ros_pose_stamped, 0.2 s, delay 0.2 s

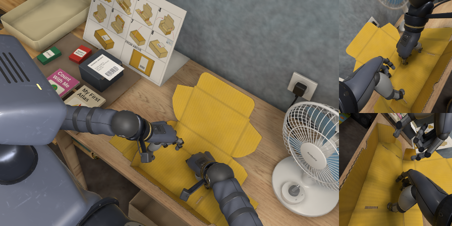R 471 -103 16, 17 -5 -98, 33 94 1, 46, tips 12 5 123, 15 89 124, 6 44 75, -10 40 66, -21 39 60. L 433 4 98, 2 1 -100, -89 45 -2, 45, tips 15 -5 122, 15 -87 122, 6 -43 75, -10 -40 66, -21 -39 60. Base. Camera -30 -393 1116, 46 38 -80, 64 -77 1
right_pose: {position: {x: 0.4708, y: -0.1030, z: 0.0159}, orientation: {x: 0.167, y: 0.982, z: -0.011, w: 0.086}}
right_gripper: {position: 0.0464}
right_thumb: {thumb_x: 0.0117, thumb_y: 0.0051, thumb_z: 0.1232}
right_index: {index_x: 0.0150, index_y: 0.0893, index_z: 0.1242}
right_middle: {middle_x: 0.0061, middle_y: 0.0436, middle_z: 0.0747}
right_ring: {ring_x: -0.0097, ring_y: 0.0398, ring_z: 0.0663}
right_little: {little_x: -0.0209, little_y: 0.0388, little_z: 0.0599}
left_pose: {position: {x: 0.4330, y: 0.0040, z: 0.0977}, orientation: {x: -0.522, y: 0.853, z: -0.003, w: 0.010}}
left_gripper: {position: 0.0451}
left_thumb: {thumb_x: 0.0152, thumb_y: -0.0053, thumb_z: 0.1224}
left_index: {index_x: 0.0151, index_y: -0.0873, index_z: 0.1221}
left_middle: {middle_x: 0.0061, middle_y: -0.0435, middle_z: 0.0745}
left_ring: {ring_x: -0.0096, ring_y: -0.0401, ring_z: 0.0660}
left_little: {little_x: -0.0215, little_y: -0.0389, little_z: 0.0596}
base: {forward: 0.0000, left: 0.0000, turn_left: 0.000}

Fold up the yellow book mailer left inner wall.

right_pose: {position: {x: 0.4690, y: -0.1068, z: -0.0013}, orientation: {x: 0.165, y: 0.983, z: -0.017, w: 0.080}}
right_gripper: {position: 0.0317}
right_thumb: {thumb_x: 0.0140, thumb_y: 0.0153, thumb_z: 0.1233}
right_index: {index_x: 0.0169, index_y: 0.0787, index_z: 0.1242}
right_middle: {middle_x: 0.0061, middle_y: 0.0435, middle_z: 0.0750}
right_ring: {ring_x: -0.0098, ring_y: 0.0399, ring_z: 0.0656}
right_little: {little_x: -0.0206, little_y: 0.0388, little_z: 0.0599}
left_pose: {position: {x: 0.4578, y: 0.1044, z: 0.0997}, orientation: {x: -0.438, y: 0.897, z: -0.019, w: 0.059}}
left_gripper: {position: 0.0332}
left_thumb: {thumb_x: 0.0150, thumb_y: -0.0139, thumb_z: 0.1138}
left_index: {index_x: 0.0148, index_y: -0.0799, index_z: 0.1157}
left_middle: {middle_x: 0.0059, middle_y: -0.0435, middle_z: 0.0749}
left_ring: {ring_x: -0.0096, ring_y: -0.0401, ring_z: 0.0661}
left_little: {little_x: -0.0215, little_y: -0.0389, little_z: 0.0600}
